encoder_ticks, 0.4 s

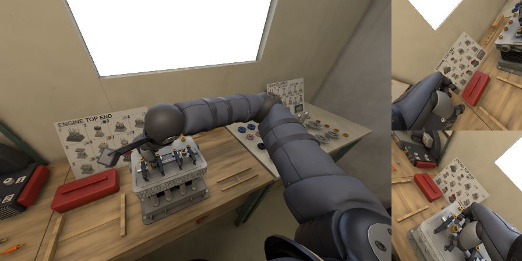R joints 94 28 -77 127 66 -90 74, 423 -2 284, 0 0 -100, 92 40 0, 16, tips 15 25 125, 15 69 126, 6 43 74, -10 40 65, -22 40 58. L joints 112 83 -86 110 99 -77 5, 470 370 351, 0 0 -100, -91 42 0, 15, tips 14 -26 125, 15 -67 126, 6 -44 74, -10 -40 66, -21 -39 60. Torso joints 677. Base. Head -23 39. Camera 129 -33 620, 72 -31 -63, -39 -92 0
3122,2366,1168,3493,2801,1029,2892,16,15,25,125,15,69,126,6,43,74,-10,40,65,-22,40,58,3319,2991,1073,3299,3176,1177,2101,15,14,-26,125,15,-67,126,6,-44,74,-10,-40,66,-21,-39,60,677,0,0,2048,1785,2490

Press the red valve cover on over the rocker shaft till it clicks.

3121,2367,1169,3493,2801,1029,2892,16,15,25,125,15,69,126,6,44,75,-10,41,66,-21,39,59,3319,2991,1073,3299,3176,1177,2101,37,15,-9,126,17,-87,127,5,-51,98,-10,-40,66,-21,-39,60,677,0,0,2048,1787,2491
